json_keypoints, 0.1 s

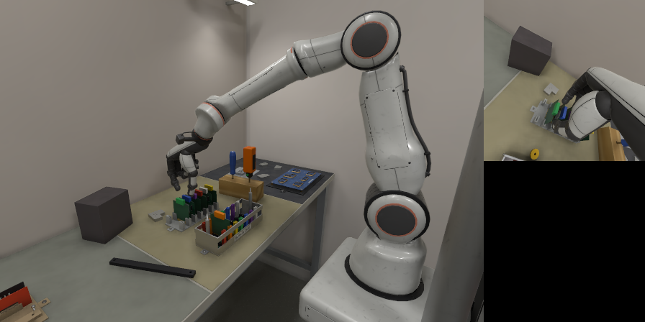R 651 150 144, 0 0 -100, 100 6 0, 27, tips 21 32 177, 21 101 178, 9 62 105, -14 57 94, -30 55 84. Base. Camera -31 611 494, 64 -71 -30, -74 -67 -1
{"arm": {"points": [651.2, 149.3, 263.6, 627.4, 148.2, 143.6, 674.6, 151.1, 143.5], "thumb": [21.4, 32.5, 176.9], "index": [21.4, 100.6, 177.6], "middle": [8.9, 61.7, 105.1], "ring": [-14.2, 56.9, 93.6], "little": [-30.2, 55.5, 84.5]}, "base": [0.0, 0.0, 0.000]}

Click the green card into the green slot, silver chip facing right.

{"arm": {"points": [670.7, 151.3, 257.5, 646.9, 148.6, 137.5, 693.9, 154.4, 137.4], "thumb": [21.3, 32.8, 176.9], "index": [21.2, 99.9, 177.5], "middle": [8.6, 62.2, 105.1], "ring": [-14.3, 56.9, 93.6], "little": [-29.8, 55.6, 83.9]}, "base": [0.0, 0.2, 0.000]}
